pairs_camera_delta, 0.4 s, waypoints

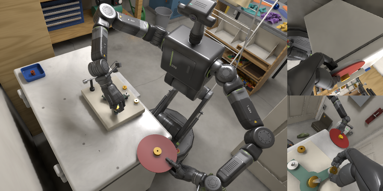R -133 55 1010, -11 64 76, 72 58 -38, 21, tips 15 28 125, 23 64 125, 6 64 125, -10 43 56, -22 41 51. L 109 306 946, -72 -67 17, 28 -50 -82, 10, tips 15 -35 124, 23 -60 125, 6 -60 125, -10 -43 56, -22 -41 51. Base. Camera 1756, 10 -65 -75

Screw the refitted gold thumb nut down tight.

R: position x=-1 y=+1 z=-1 rotation rx=+4.8 ry=-32.2 rz=-38.4 grip=+3 thumb thumb_x=+0 thumb_y=-1 thumb_z=+0 index index_x=+0 index_y=+2 index_z=+0 middle middle_x=+0 middle_y=+1 middle_z=+0 ring ring_x=+0 ring_y=-1 ring_z=+0 little little_x=+1 little_y=-1 little_z=+1 | L: position x=+0 y=-1 z=-1 rotation rx=+0.4 ry=-0.4 rz=+0.5 grip=-10 thumb thumb_x=+7 thumb_y=-46 thumb_z=-28 index index_x=-5 index_y=+30 index_z=-17 middle middle_x=-2 middle_y=+25 middle_z=-15 ring ring_x=+0 ring_y=+0 ring_z=+0 little little_x=+1 little_y=+1 little_z=+1 | base forward=+1 left=+0 turn_left=+0.0
